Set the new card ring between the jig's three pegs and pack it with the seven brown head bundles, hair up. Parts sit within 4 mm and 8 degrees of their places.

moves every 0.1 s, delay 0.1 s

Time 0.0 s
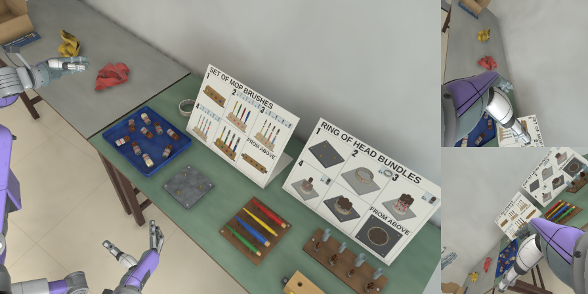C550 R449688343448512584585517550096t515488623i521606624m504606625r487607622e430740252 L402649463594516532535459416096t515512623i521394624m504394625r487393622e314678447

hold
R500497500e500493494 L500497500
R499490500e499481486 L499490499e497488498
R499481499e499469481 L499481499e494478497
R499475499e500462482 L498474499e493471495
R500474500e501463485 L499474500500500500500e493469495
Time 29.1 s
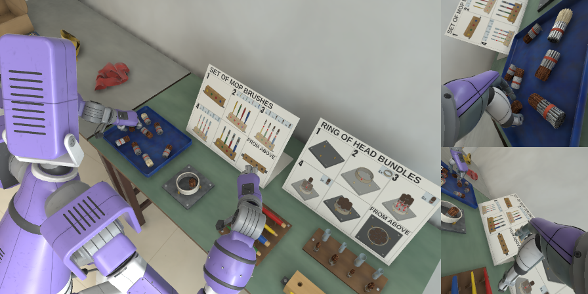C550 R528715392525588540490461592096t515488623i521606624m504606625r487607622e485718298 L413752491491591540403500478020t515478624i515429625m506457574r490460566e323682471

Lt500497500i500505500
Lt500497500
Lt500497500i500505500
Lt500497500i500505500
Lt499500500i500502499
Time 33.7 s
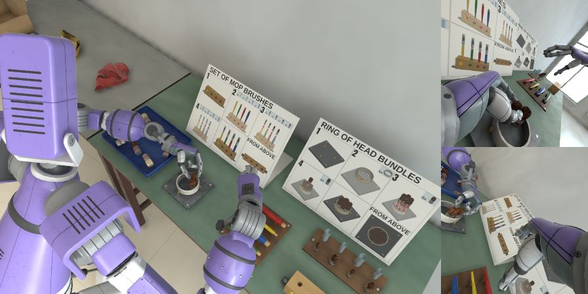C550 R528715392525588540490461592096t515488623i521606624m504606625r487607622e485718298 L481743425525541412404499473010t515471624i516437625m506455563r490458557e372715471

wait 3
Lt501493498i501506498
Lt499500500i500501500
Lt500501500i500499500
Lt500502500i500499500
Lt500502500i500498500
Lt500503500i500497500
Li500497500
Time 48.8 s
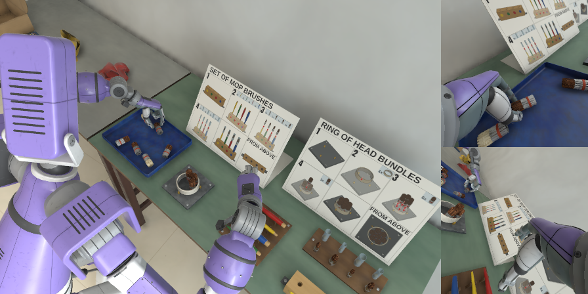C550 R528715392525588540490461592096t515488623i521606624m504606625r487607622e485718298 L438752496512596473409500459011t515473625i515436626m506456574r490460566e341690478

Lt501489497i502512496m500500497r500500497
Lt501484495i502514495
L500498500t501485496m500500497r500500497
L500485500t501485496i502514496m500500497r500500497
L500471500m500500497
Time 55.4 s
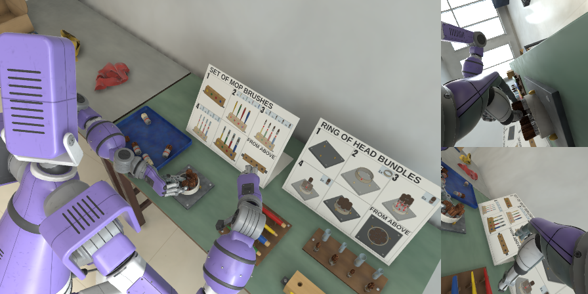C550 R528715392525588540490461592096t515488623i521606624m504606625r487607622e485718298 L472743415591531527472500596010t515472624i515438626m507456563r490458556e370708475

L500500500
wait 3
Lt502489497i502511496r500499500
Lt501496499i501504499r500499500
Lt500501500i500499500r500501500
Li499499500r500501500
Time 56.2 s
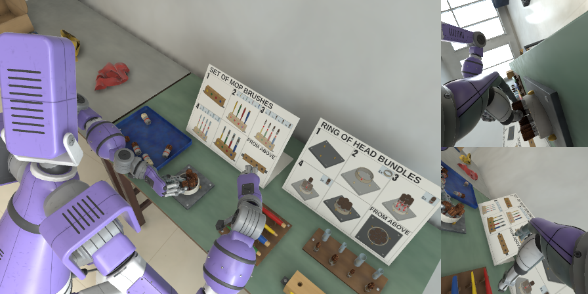C550 R528715392525588540490461592096t515488623i521606624m504606625r487607622e485718298 L472743415591531527472500596011t516473624i516438626m507456563r490457556e370708475

Lt499502500i499498500
Lt500502500i500498500
Lt500506500i500493500m500500502r500500502
Lt500504500m500502504r500501505
Lt500501500m500501507r500502507
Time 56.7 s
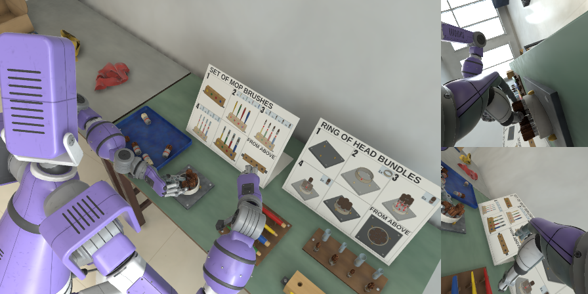C550 R528715392525588540490461592096t515488623i521606624m504606625r487607622e485718298 L472743415591531527472500596018t515477624i515432626m507456564r490458557e370708475

Li500499499m500501507r500502506
L500498500m500499506r500501505
L500489500r500500503
L500478501m500500502
L499471504499498504500
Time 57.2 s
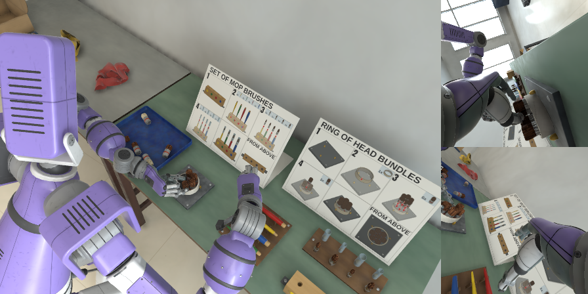C550 R528715392525588540490461592096t515488623i521606624m504606625r487607622e485718298 L472742415591531527472500596019t515477624i515429625m507457573r490460565e371706476

L498470508497495509500
L496476514495491514500m500500501e513451512
L494483519492488519500e511445510
L493489525489486524500e508442506
L493494528487484527500
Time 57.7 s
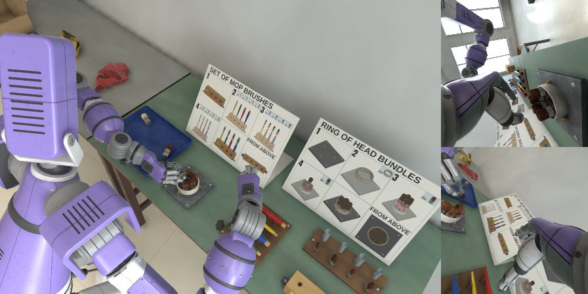C550 R528715392525588540490461592096t515488623i521606624m504606625r487607622e485718298 L470729422578553534459500591019t515477624i515429625m507457574r490460566e376680482

L493498530485483528500
L493499530483482527500
L493500529482483524500
L493501527483485520500
L494501527482485519500e497477495
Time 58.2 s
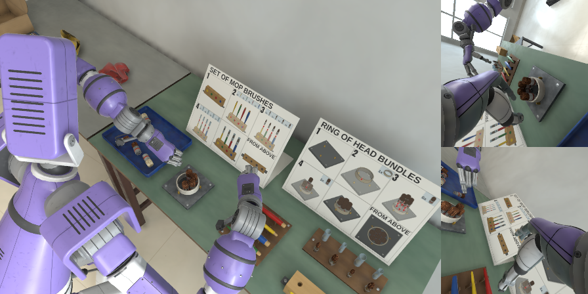C550 R528715392525588540490461592096t515488623i521606624m504606625r487607622e485718298 L465730436539586532437500577019t515477624i515429625m507457574r490460566e377659480

L495503528481485518500e491504503
L494505529479484518500e488524508
L491508531476484518500e488530508
L491509532474484517500e491529506
L490512533472483516500
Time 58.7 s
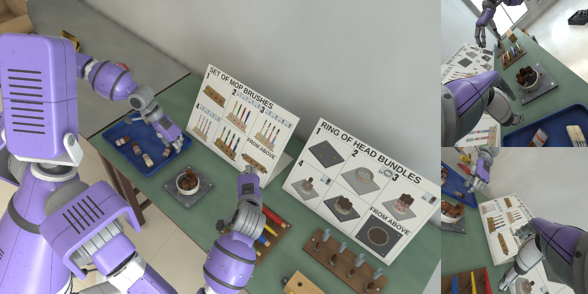C550 R528715392525588540490461592096t515488623i521606624m504606625r487607622e485718298 L460733451500600500417500555019t515477624i515429625m507457574r490460566e372664482

L490514533473483514500
L491515530475485511500
L492513525479488508500
L494510517486491505500
L496507511491494504500
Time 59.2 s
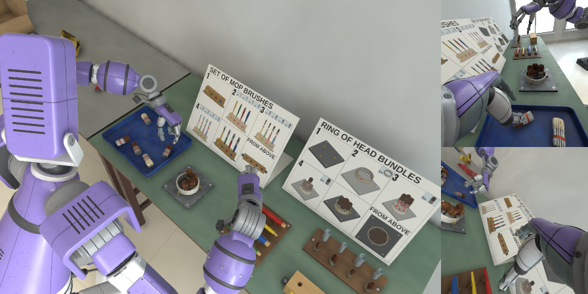C550 R528715392525588540490461592096t515488623i521606624m504606625r487607622e485718298 L455738464486590459406501533019t515477624i515429625m507457574r490460566e370676483

L499504505496497502500
hold
hold
hold
L500511499t500502500i500498500e503503500
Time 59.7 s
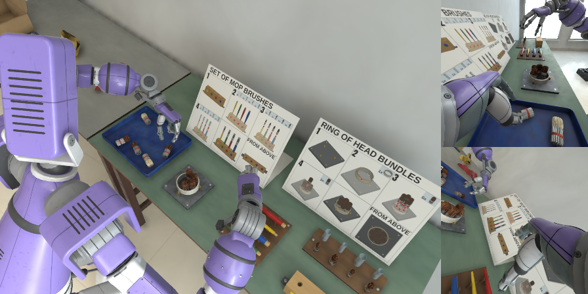C550 R528715392525588540490461592096t515488623i521606624m504606625r487607622e485718298 L454740466486586451404500528019t515477624i515429625m507457574r490460566e370679483

L500522499e504508499
L499526499e505512499
L500523500e503512498
L500518500e505510499
L500511500
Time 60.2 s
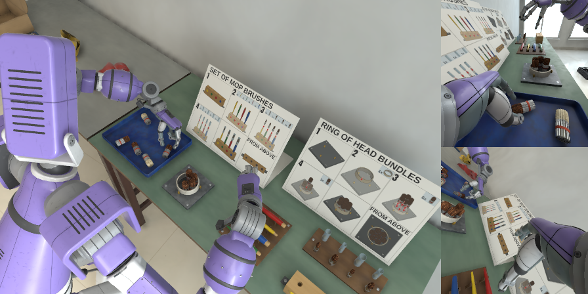C550 R528715392525588540490461592096t515488623i521606624m504606625r487607622e485718298 L454751466486586451404500528022t515479624i515427625m507457574r490460566e373684482

L500506500
hold
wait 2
Lt500495500i500503500
hold
Lt500495500i500504500
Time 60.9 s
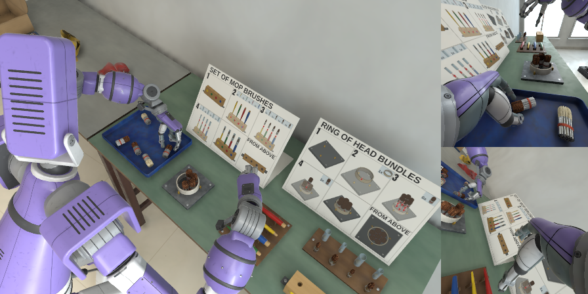C550 R528715392525588540490461592096t515488623i521606624m504606625r487607622e485718298 L454752466486586451404500528019t515477624i515429625m507457574r490460566e373685482

Lt500496500i500503500
Lt500496500i500503500
Lt500496500i500503500
Lt500496500i500504500
Lt500496500
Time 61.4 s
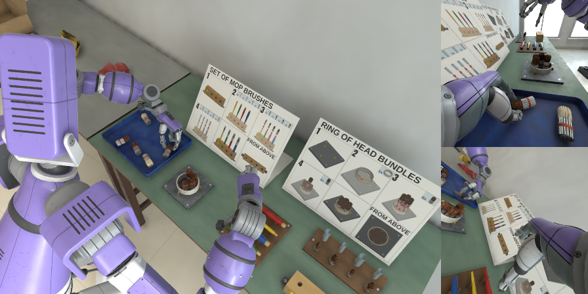C550 R528715392525588540490461592096t515488623i521606624m504606625r487607622e485718298 L454752466486586451404500528010t515470624i515433625m507457574r490460566e373684482

Lt500498499i500502499
Lt500493498i501507498m500500498r500500498
Lt501488496i502512497m500500497r500500497
Lt501487496i502512497m500500497
L500492500t501487496i501512497m500500497r500500497
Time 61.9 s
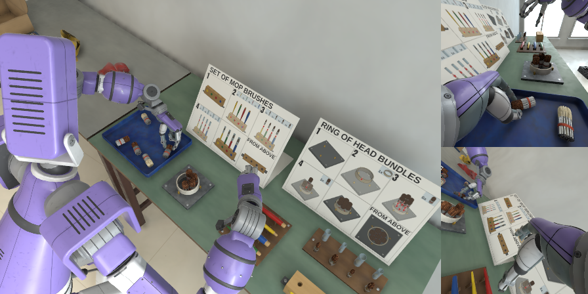C550 R528715392525588540490461592096t515488623i521606624m504606625r487607622e485718298 L454752466486586451404500528008t515469624i516435625m507457572r490460563e373684482

L500478500i501513496m500500497r500500497
L500464498501501499500m500500497
L502457495504504498500m500500497r500499497e495474502
L504455490509509497500e499470501
L505459485513514495500m500500497r500499497e503471500
